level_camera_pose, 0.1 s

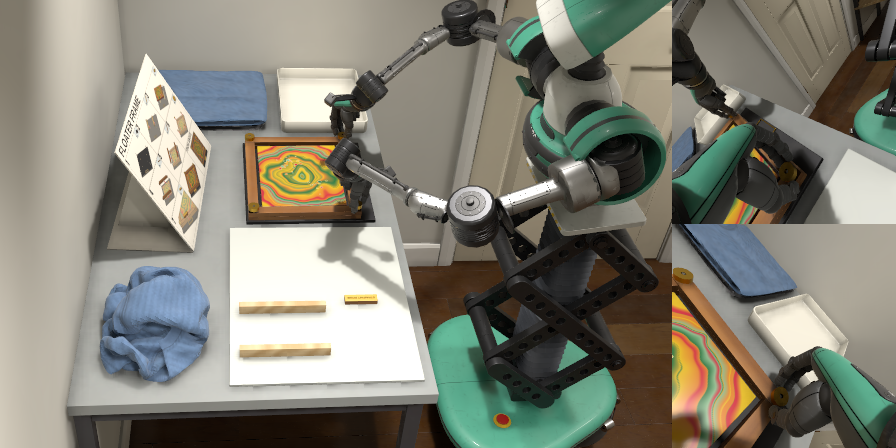R 103 1251 1916, 1 100 0, -43 0 90, 27, tips 15 25 124, 24 67 126, 6 67 125, -9 41 57, -22 42 52. L 137 1251 1623, 1 100 1, -34 1 -94, 26, tips 15 -26 124, 24 -67 125, 6 -67 125, -10 -40 58, -22 -41 53. Base. Camera 1300, 4 63 78, 100 -7 0
R526813729501600500457500590027t500500500i500500500m500500500r500500500l500500500 L534813656501600501466501406026t500500500i500500500m500500500r500500500l500500500 B500500500

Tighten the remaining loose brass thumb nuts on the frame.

R526813729501600500457500590032t500498500i500503500m500503500r499499504l501498505 L534813656500600501467501406031t500502500i500498500m500495500r500501504l501502503
